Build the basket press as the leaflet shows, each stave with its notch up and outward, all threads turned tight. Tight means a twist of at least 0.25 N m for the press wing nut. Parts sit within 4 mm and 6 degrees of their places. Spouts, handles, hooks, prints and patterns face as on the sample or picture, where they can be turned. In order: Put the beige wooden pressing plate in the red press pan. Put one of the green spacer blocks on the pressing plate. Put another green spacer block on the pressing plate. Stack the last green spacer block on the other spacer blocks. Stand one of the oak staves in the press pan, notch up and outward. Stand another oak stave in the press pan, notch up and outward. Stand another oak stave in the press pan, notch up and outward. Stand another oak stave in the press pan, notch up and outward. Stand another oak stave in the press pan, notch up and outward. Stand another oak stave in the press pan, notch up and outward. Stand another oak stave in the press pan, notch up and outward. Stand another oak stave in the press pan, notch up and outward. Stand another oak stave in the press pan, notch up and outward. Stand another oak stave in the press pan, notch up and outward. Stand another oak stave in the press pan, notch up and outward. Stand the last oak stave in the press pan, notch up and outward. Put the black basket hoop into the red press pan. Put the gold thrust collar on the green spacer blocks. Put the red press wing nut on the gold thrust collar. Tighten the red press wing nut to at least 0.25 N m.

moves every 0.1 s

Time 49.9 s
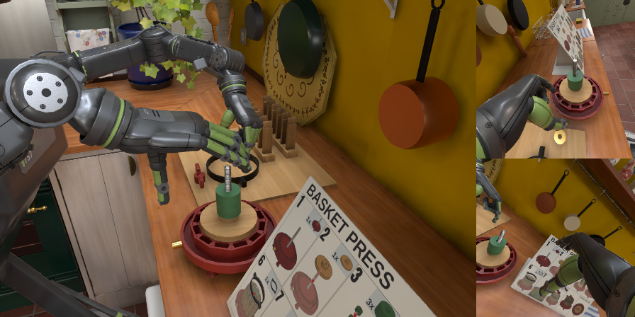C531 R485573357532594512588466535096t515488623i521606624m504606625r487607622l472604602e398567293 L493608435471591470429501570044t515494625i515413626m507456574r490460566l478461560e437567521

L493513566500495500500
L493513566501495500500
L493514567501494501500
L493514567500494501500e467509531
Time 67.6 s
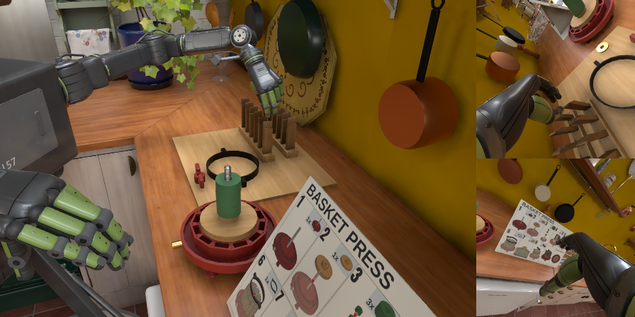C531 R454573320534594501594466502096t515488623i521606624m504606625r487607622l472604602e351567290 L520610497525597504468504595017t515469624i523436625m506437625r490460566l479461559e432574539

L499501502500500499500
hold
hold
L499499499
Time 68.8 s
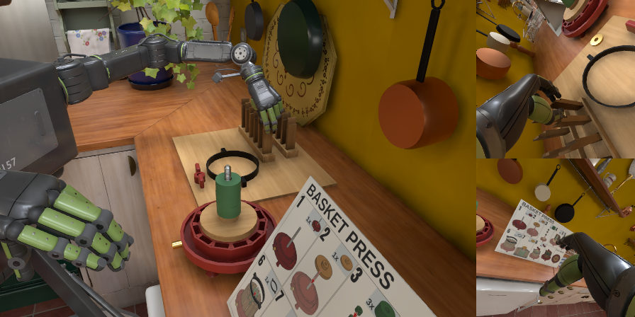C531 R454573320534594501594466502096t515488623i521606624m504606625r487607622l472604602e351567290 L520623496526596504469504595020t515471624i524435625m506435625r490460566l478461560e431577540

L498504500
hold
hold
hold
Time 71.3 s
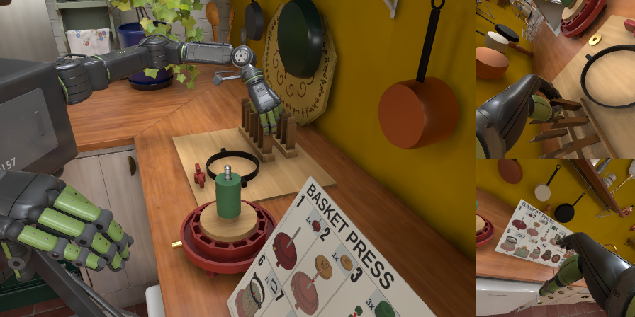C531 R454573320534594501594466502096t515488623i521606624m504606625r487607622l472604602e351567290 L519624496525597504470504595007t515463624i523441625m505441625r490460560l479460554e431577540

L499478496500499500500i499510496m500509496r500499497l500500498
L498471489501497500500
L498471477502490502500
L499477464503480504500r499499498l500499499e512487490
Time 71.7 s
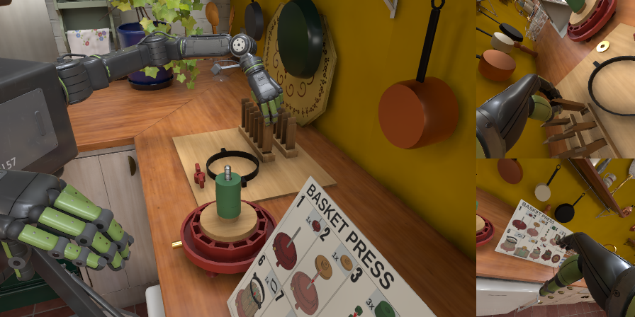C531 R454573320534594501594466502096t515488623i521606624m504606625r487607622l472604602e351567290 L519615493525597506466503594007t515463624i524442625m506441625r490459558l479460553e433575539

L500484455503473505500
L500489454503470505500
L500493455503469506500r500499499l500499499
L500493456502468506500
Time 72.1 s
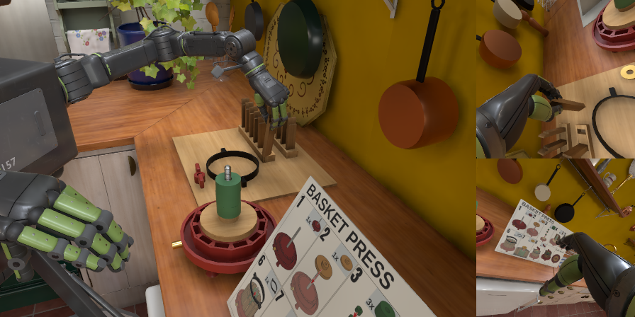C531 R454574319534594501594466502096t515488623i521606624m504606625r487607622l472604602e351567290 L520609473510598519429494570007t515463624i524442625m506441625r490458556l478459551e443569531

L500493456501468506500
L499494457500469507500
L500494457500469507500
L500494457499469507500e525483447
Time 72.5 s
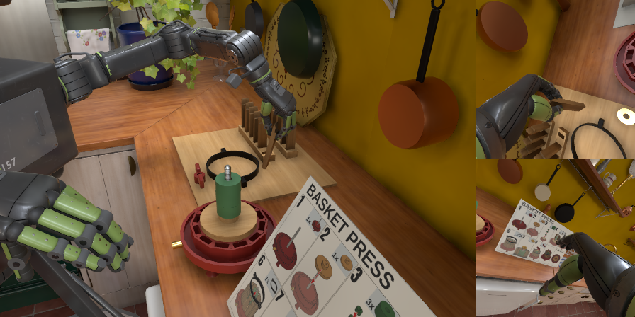C531 R454574319534594501594466502096t515488623i521606624m504606625r487607622l472604602e351567290 L521607456493598521408486536007t515463624i524442625m506441625r490457556l478458551e456562513

L500494458498469507500e520483446
L500494459498469507500
L499495457497470506500
L498495454497472505500
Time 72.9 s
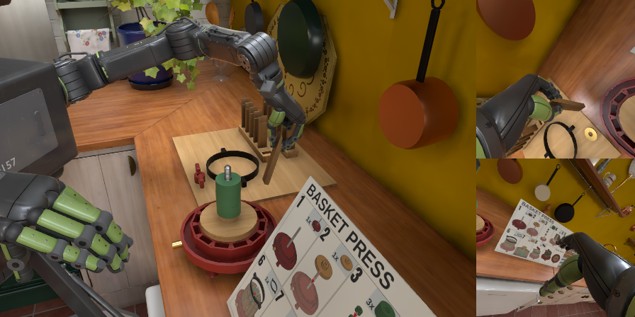C531 R454574319534594501594466502096t515488623i521606624m504606625r487607622l472604602e351567290 L521604435474596509404476487007t515463624i524442625m506441625r490457556l478458551e464557490

L495498455497479504500
L492502459498489502500
L491505469
L491507480
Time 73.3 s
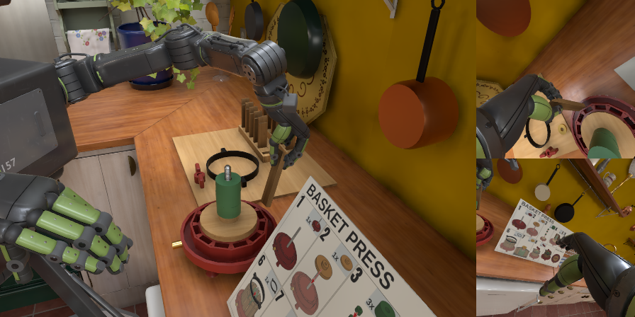C531 R454574319534594501594466502096t515488623i521606624m504606625r487607622l472604602e351567290 L519605416470595501409472469007t515463624i524442625m506441625r490457556l478458551e466557472

L493506491
L496502498
hold
hold
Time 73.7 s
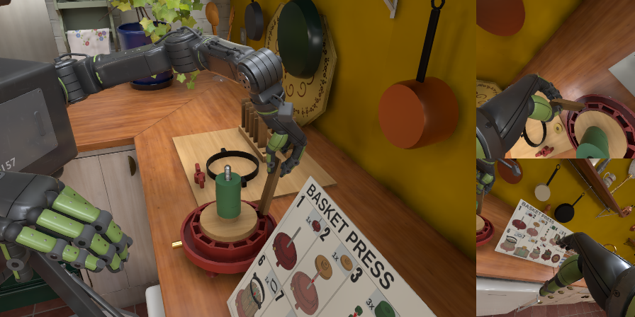C531 R454574319534594501594466502096t515488623i521606624m504606625r487607622l472604602e351567290 L518607413470595501409472469007t515463624i524442625m506441625r490457556l478458551e467558470

L499499501
hold
hold
L499500503
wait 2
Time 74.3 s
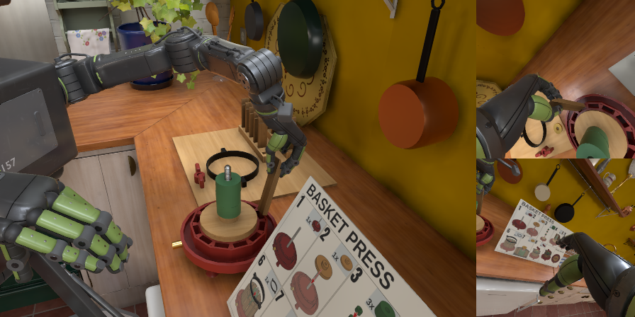C531 R454574319534594501594466502096t515488623i521606624m504606625r487607622l472604602e351567290 L518607414470595501409472469007t515463624i524442625m506441625r490457556l478458551e467558471

hold
L498499502500499500500
L496501502501498500500e499497498
L495502502501498500500
L495502501501498499500
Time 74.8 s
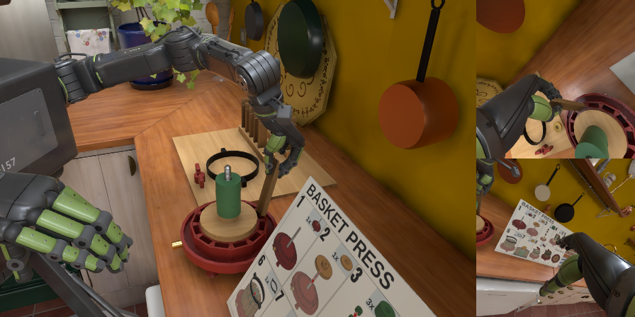C531 R454573319534594501594466502096t515488623i521606624m504606625r487607622l472604602e351567290 L517608414470595501410472467007t515463624i524442625m506441625r490457556l478458551e466557471

L496502502
L498502503
L499501503501501501500
L500500502503501502500
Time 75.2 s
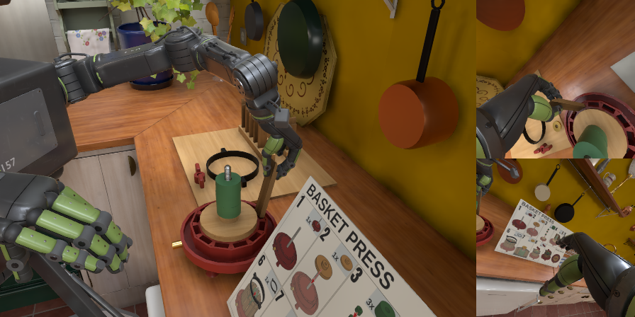C531 R454574319534594501594466502096t515488623i521606624m504606625r487607622l472604602e351567290 L516609414470595502410473466007t515463624i524442625m506441625r490457556l478458551e467558471

L500500499505502502500
L500500496506502501500
L501500495506502501500
L501500495506502502500t503482493r500499500
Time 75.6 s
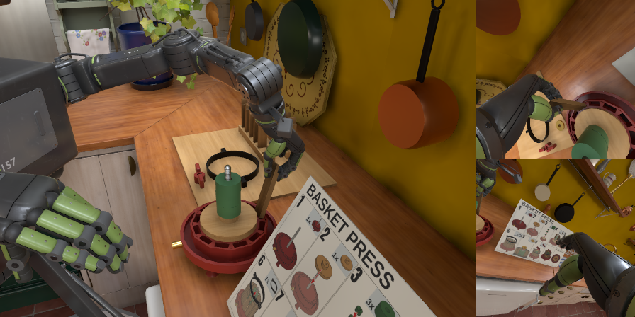C531 R454574319534594501594466502096t515488623i521606624m504606625r487607622l472604602e351567290 L516609413468594510410473466007t515463624i524442625m506441625r490457556l478458551e466558464

L501500496505502502500
L502500499503501500500
L501500501502501497500
L498500501501500495500
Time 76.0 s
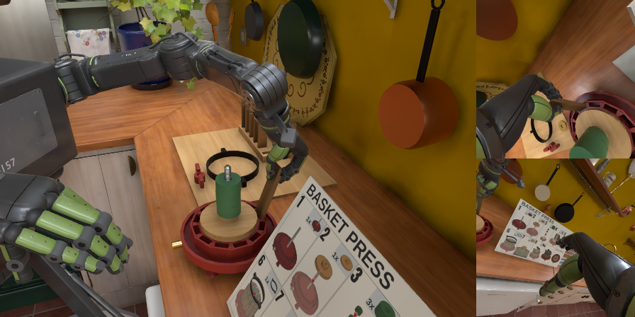C531 R454574319534594501594466502096t515488623i521606624m504606625r487607622l472604602e351567290 L517609411468593516409475466007t515463624i524442625m506441625r490457556l478458551e466559459

L494499500501500494500
L493498500502500494500
L493498499502500494500
L493499499502500493500
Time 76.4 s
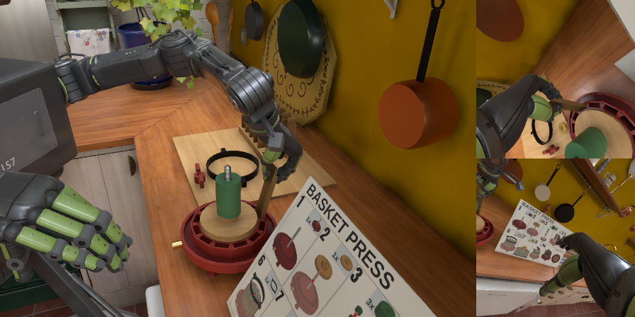C531 R454573319534594501594466502096t515488623i521606624m504606625r487607622l472604602e351567290 L516609411475595519408482466007t515463624i524442625m506441625r490457556l478458551e466557461

L493499499502500493500
L493500500502500494500
L493501500501500495500
L493501500501500495500
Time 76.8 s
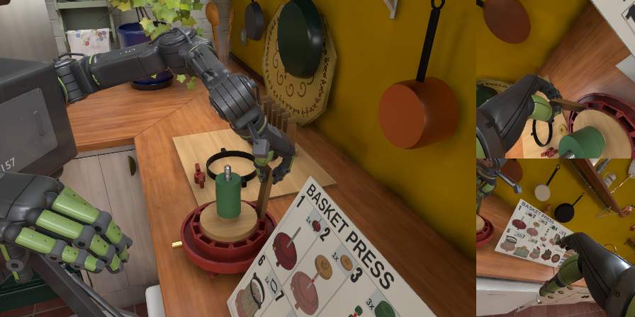C531 R454574319534594501594466502096t515488623i521606624m504606625r487607622l472604602e351567290 L513609410485596522406493466007t515463624i524442625m506441625r490457556l478458551e465556462

L493502500502500495500
L493502499502500495500
L493502499501500495500
L494502499501500495500
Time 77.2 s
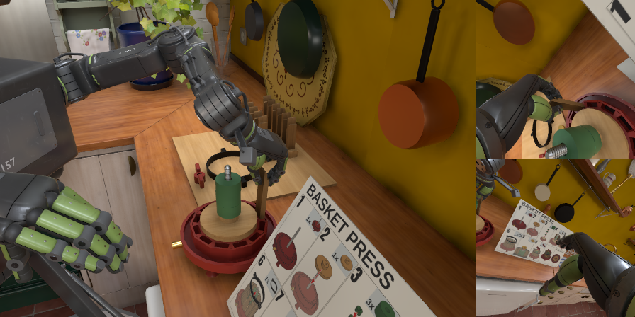C531 R454574319534594501594466502096t515488623i521606624m504606625r487607622l472604602e351567290 L511610409492597524406501466007t515463624i524442625m506441625r490457556l478458551e465555461

L495503500e499499496
L496503500501499498500e498498495
L497504501
L498505501
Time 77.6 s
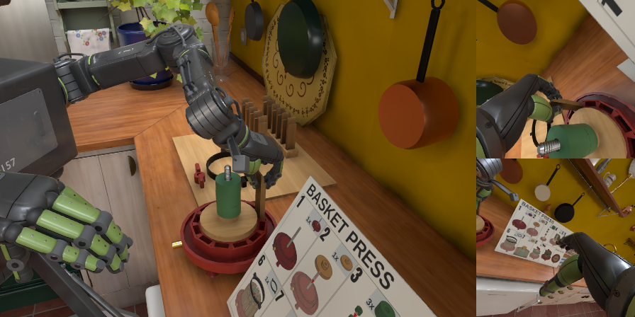C531 R454574319534594501594466502096t515488623i521606624m504606625r487607622l472604602e351567290 L510612408496596526407505465007t515463624i524442625m506441625r490457556l478458551e465555460

L499505501
L499505501
L499505502
L499504502t504482493m500510495
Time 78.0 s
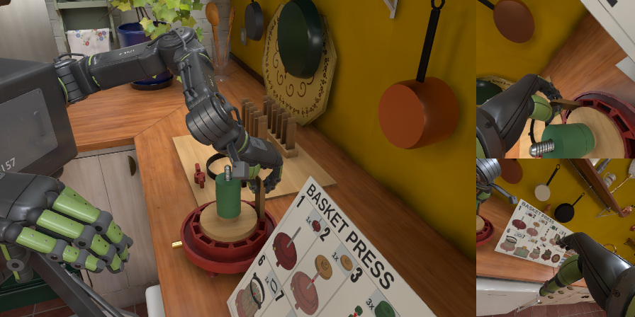C531 R454574319534594501594466502096t515488623i521606624m504606625r487607622l472604602e351567290 L509615408496596526407505465007t515463624i524442625m506441625r490457556l478458551e465556460

hold
hold
R500499502 L499501502500500500500
hold
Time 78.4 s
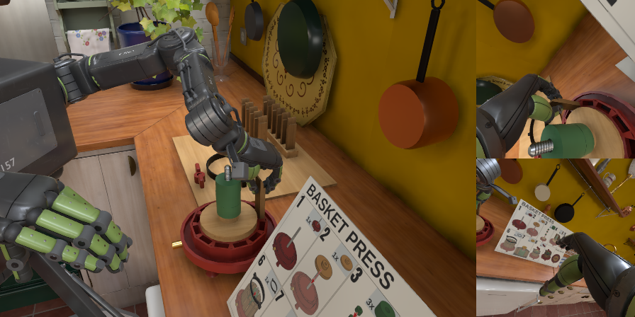C531 R454574319534594501594466502096t515488623i521606624m504606625r487607622l472604602e351567290 L509615408496597526407506465006t516464624i524442625m507442625r490457556l478458551e465556460

hold
L499499501
hold
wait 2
Lt502487496i499507498m499507497
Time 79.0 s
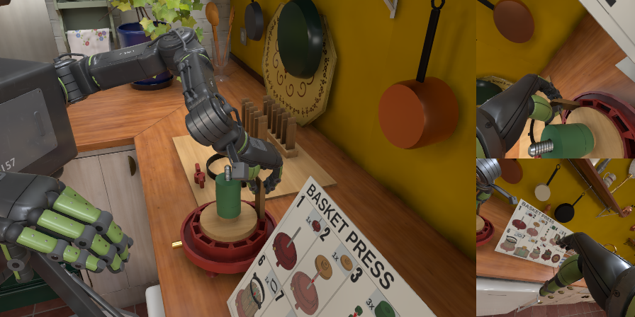C531 R454574319534594501594466502096t515488623i521606624m504606625r487607622l472604602e351567290 L509615408496596526407506465007t516464624i524442625m507442625r490457556l478458551e465556460

L499500502t500496499i500502499m500502499
L500501503t500501500i500499500m500499500
Lt500503500i500496500m500497500
L499501502t500506500i500495500m500495500
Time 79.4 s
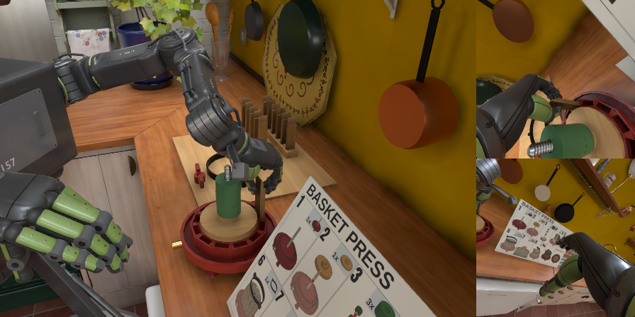C531 R454574319534594501594466502096t515488623i521606624m504606625r487607622l472604602e351567290 L509615408496596526407506465012t516466624i524439625m507439625r490457556l478458551e465556460

Lt500506500i500495500m500494500r500500503l500501501
Lt500504500m500497500r500502506l501502505
Lr500504505l500501504
Lr500502505l500501503
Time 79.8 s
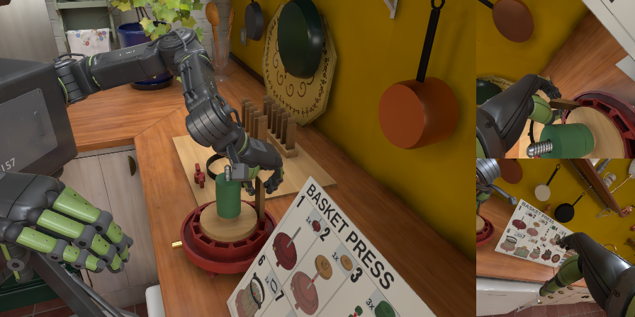C531 R454574319534594501594466502096t515488623i521606624m504606625r487607622l472604602e351567290 L509615408496596526407506465021t516471624i524435625m507435625r490460562l478460555e465557460

Lr500501504l501502503
L500497501r500499503l501501503
L500488501r500500502
L500477503500501500500l500500501
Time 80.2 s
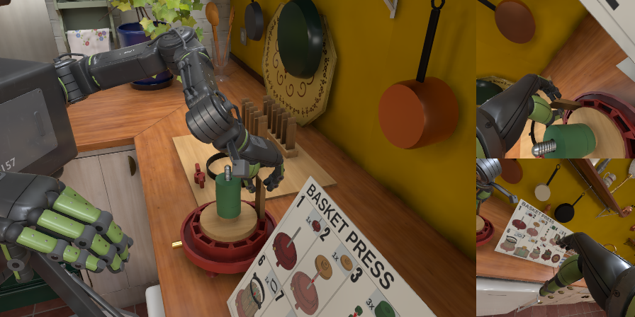C531 R454574319534594501594466502096t515488623i521606624m504606625r487607622l472604602e351567290 L510612408496596526406506465021t516471624i524435625m507435625r490460565l479461558e465556460

L502465511500503500500r500500501l500500501
L506460522500507500500l500500501
L512469539501517500500e498482547
L517483553503526500500e497490566
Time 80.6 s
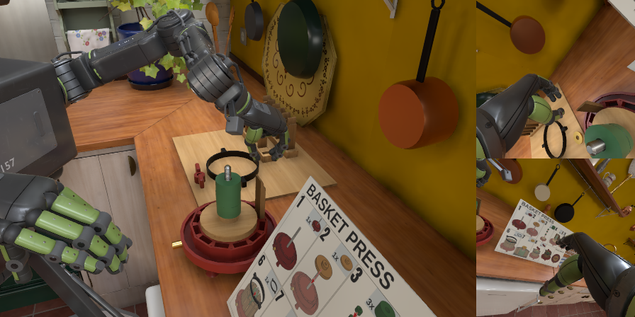C531 R454574319534594501594466502096t515488623i521606624m504606625r487607622l472604602e351566290 L512600417499596527403506478021t516471624i524435625m507435625r490460566l479461559e464548472

L519495560503530500500e494502575
L518502560503531500500e489511575
L517505559504532500500e483517572
L518506558504532499500e478522568
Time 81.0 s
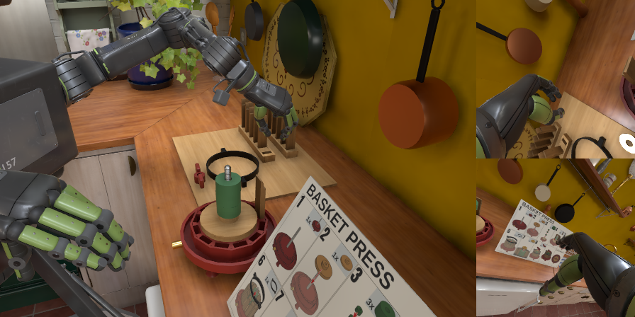C531 R454574320534594501594466502096t515488623i521606624m504606625r487607622l472604602e351567290 L520600443512595530403505523021t516471624i524435625m507435625r490460566l479461559e457552504

L518507559503532498500e474524561
L517508559503531498500
L516507556503529498500
L516506553503528498500
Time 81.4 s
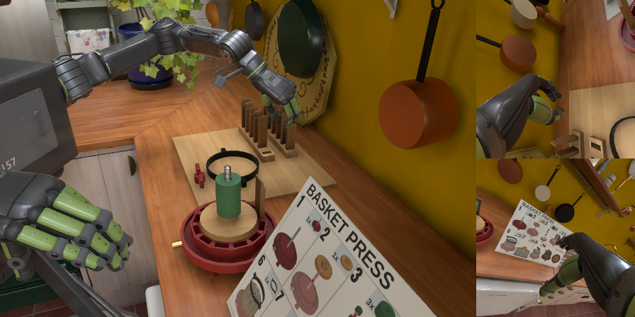C531 R454573320534594501594466502096t515488623i521606624m504606625r487607622l472604602e351567290 L527603467526593525423504564021t516471624i524435625m507435625r490460566l479461559e445562527

L516506550502527497500
L515507549502526497500
L515507548502525497500
L515508549502523497500
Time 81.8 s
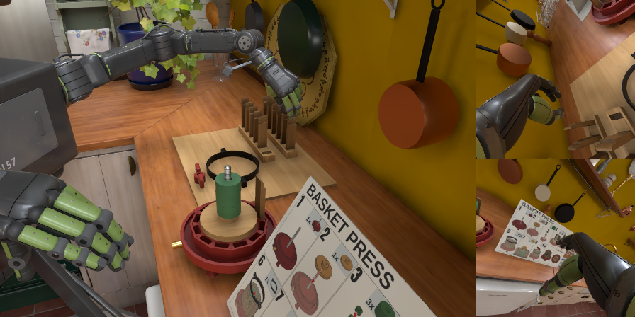C531 R454573320534594501594466502096t515488623i521606624m504606625r487607622l472604602e351567290 L534607488537592515453504588021t516471624i524435625m507435625r490460566l479461559e438569534

L514510544502519497500e505506497
L509512531501511498500e506501496
L505511516e504501497
L501505506501501500500
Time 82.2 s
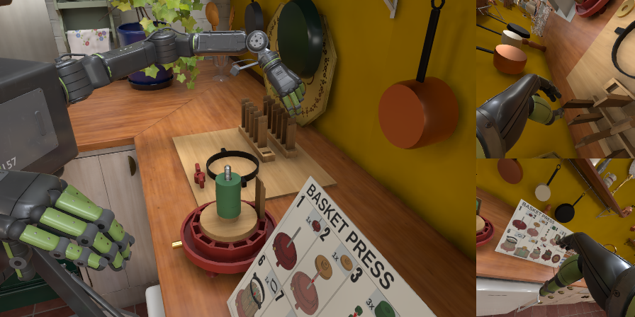C531 R455574320534594501594466502096t515488623i521606624m504606625r487607622l472604602e351567290 L538612503541591509469504595021t516471624i524435625m507435625r490460566l479461559e440571534

hold
hold
hold
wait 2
L499498498
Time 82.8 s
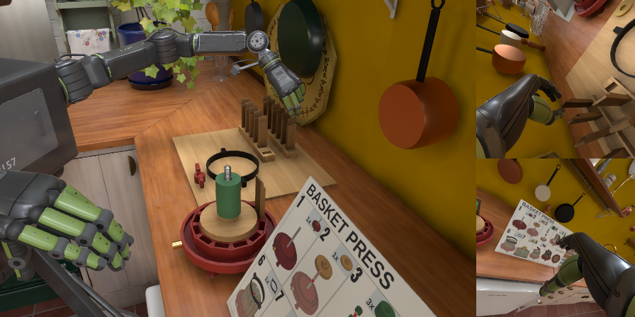C531 R454573320534594501594466502096t515488623i521606624m504606625r487607622l472604602e351567290 L538612503541591510470504595021t516471624i524435625m507435625r490460566l479461559e440571533

hold
hold
hold
L499506499
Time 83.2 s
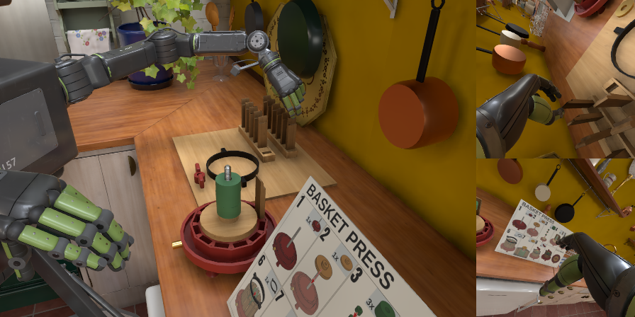C531 R454573320534594501594466502096t515488623i521606624m504606625r487607622l472604602e351567290 L538612502541591510470504595021t516471624i524435625m507435625r490460566l479461559e440571533

L500514498
L499521499
L499522500
L499518500
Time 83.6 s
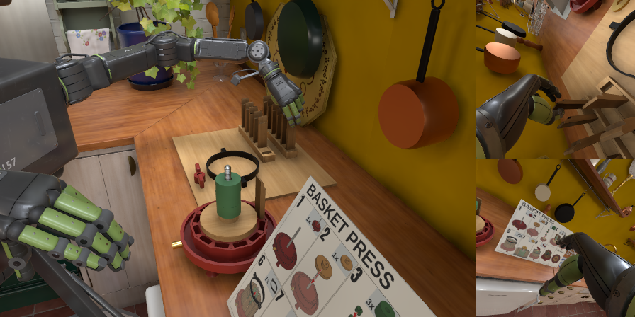C531 R454573320534594501594466502096t515488623i521606624m504606625r487607622l472604602e351567290 L538619502541591510470503595021t516471624i524435625m507435625r490460566l479461559e440574533

L499512500
L499506500
hold
hold
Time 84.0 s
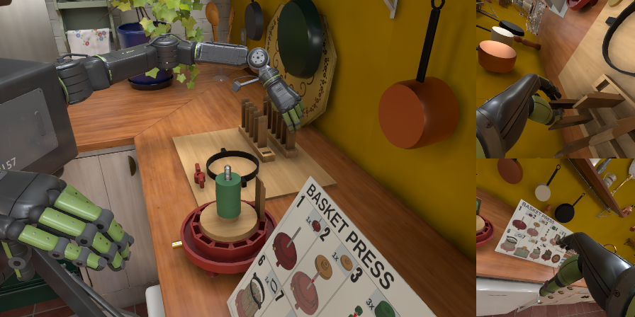C531 R454573320534594501594466502096t515488623i521606624m504606625r487607622l472604602e351567290 L539624502541591510470504595021t516471624i524435625m507435625r490460566l479461559e440575533

hold
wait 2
Lt499495500i499504500m500504500
hold
Lt500495500i500505500m500504500
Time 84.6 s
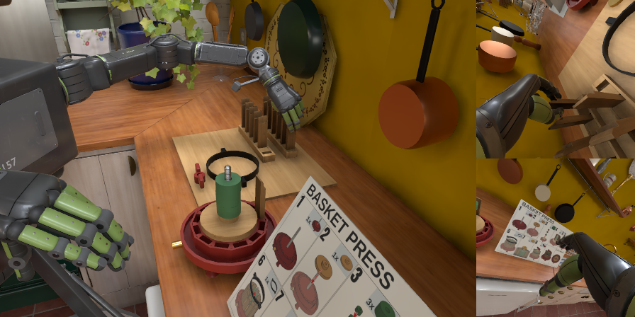C531 R454573320534594501594466502096t515488623i521606624m504606625r487607622l472604602e351567290 L539624502541591510470504595015t515468624i524438625m507438625r490460566l479461559e440575533

Lt500495500i500505500m500504500
Lt500496500i500505500m500504500
Lt500501500i500503500m500504500
Lt501493498i499503499m499502499r500500499
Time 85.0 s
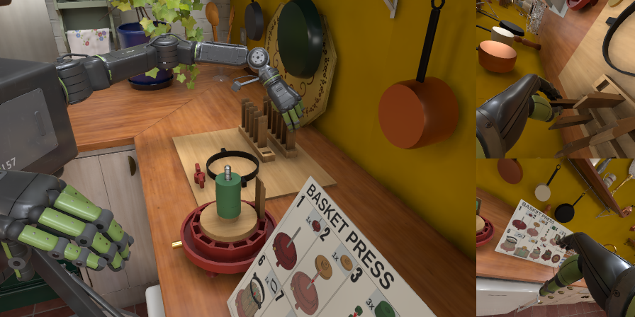C531 R454573320534594501594466502096t515488623i521606624m504606625r487607622l472604602e351567290 L538624502541591510470504595009t515467625i524442626m507442625r490460566l479461559e440575533

Lt502484494i499505497m499504497r500500497l501499498
Lt503477491i498508496m499507496
Lt502480492r500500497l501499497
Lt502482493i498510497m500509496r500500497
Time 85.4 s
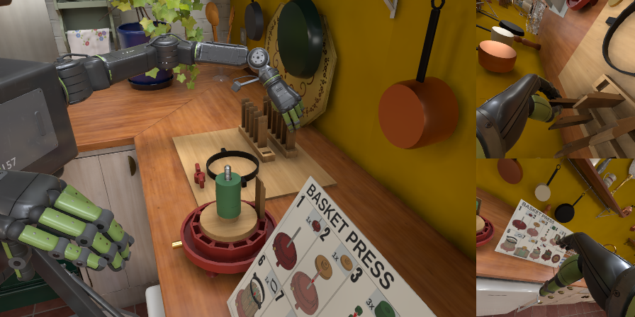C531 R454573320534594501594466502096t515488623i521606624m504606625r487607622l472604602e351567290 L539624502541591510470504595007t515463624i523441625m506441625r490460563l479460557e440575533

Lr500500497l500500498
L498494499r500500497l500500498
L498486499
L498477495r500499497l500499498
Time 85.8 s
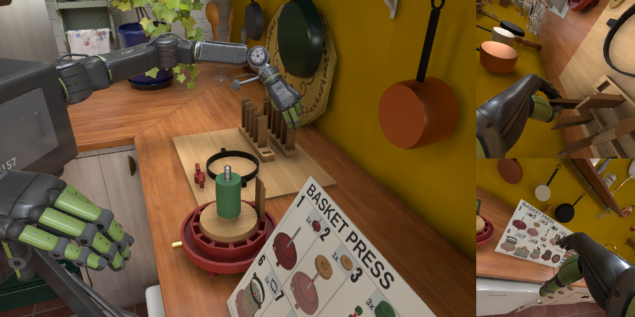C531 R454573320534594501594466502096t515488623i521606624m504606625r487607622l472604602e351567290 L538623502541591510470504595007t515463624i523442625m507441625r490460560l479460554e440574533

L497471488500499500500
L495471471501494501500
L492477451503486503500r499499498l500499498e508483491
L490484438504480505500e514478483
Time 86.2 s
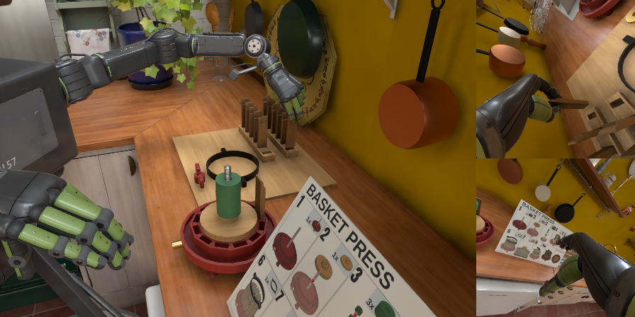C531 R454573320534594500594466502096t515488623i521606624m504606625r487607622l472604602e351567290 L537612493539591513463502593007t515463624i523442625m507441625r490459558l479459553e442569532

L489488434504477506500e520473473
L489492434504476507500
L490492433503475507500
L490493431503474507500
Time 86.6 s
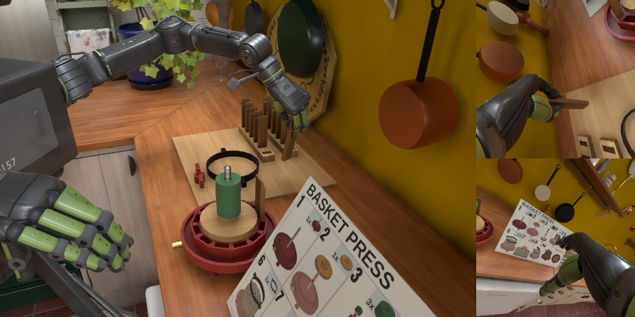C531 R454574319534594501594466502096t515488623i521606624m504606625r487607622l472604602e351567290 L534608462521593531432490573007t515463624i523442625m507441625r490458556l478458551e452558517

L490493431502474508500e526475430
L489493431502474508500e521480423
L490492432501475508500e515488418
L489494432500476508500e509497415
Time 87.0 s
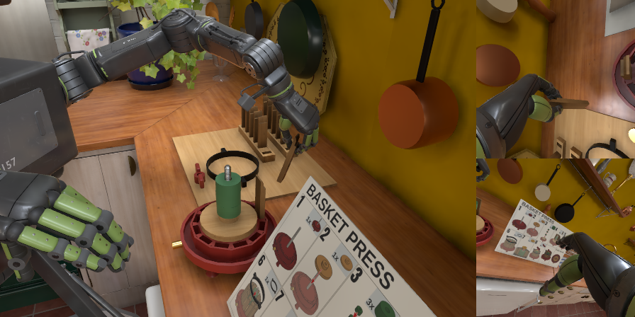C531 R454574319534594501594466502096t515488623i521606624m504606625r487607622l472604602e351567290 L530605433496593538412479542007t515463624i523442625m507441625r490458556l478458551e463550485

L489494435500478507500
L487495439500483506500t501483494r500499499
L483500450500490504500
L481505464
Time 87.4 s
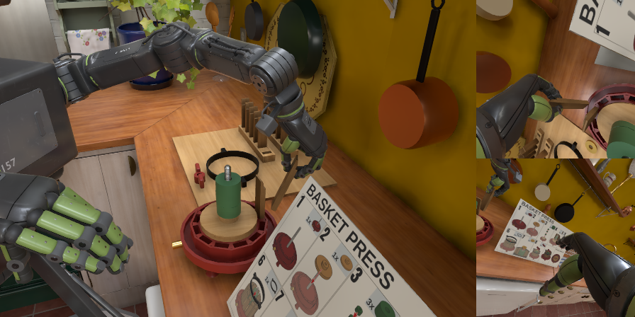C531 R454574319534594501594466502096t515488623i521606624m504606625r487607622l472604602e351567290 L525604406478591534406471518007t515464624i523442625m507442625r490457556l478458551e463553454

L482507481
L486506493
L492503499
hold
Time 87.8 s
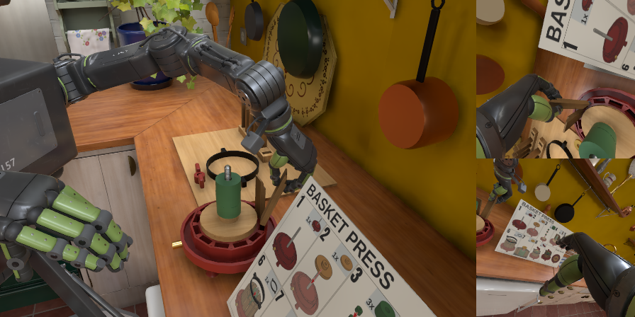C531 R454573320534594501594466502096t515488623i521606624m504606625r487607622l472604602e351567290 L520606400479592534406471518007t515464624i523442625m507442625r490457556l478458551e463554451

hold
hold
hold
L499499502
